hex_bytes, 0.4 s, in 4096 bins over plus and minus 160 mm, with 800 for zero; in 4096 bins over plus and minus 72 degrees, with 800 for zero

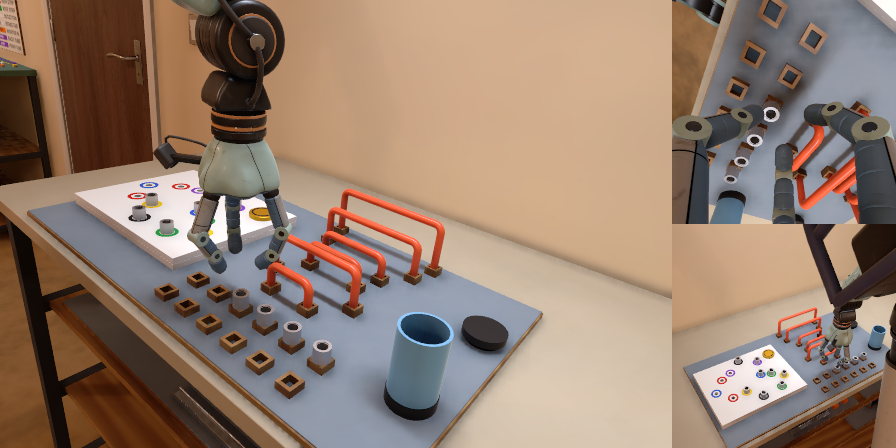R -95 277 508, 1 100 1, 65 -2 76, 42, tips 0 -29 146, 25 14 147, -25 14 146. Base. Camera 362, 4 40 91, 100 -9 0

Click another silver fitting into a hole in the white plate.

7517778C2800800800B57800800800800800800800800800800800800
